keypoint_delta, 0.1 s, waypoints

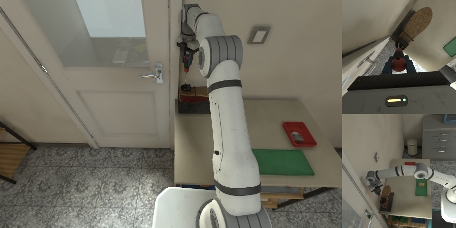R 83 472 747, 1 100 2, 70 1 -72, 31. Base. Head 5 50. Camera 820, 0 77 64, 100 0 0

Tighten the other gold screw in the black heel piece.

R500505501532500505465501495 B499500500 E500499
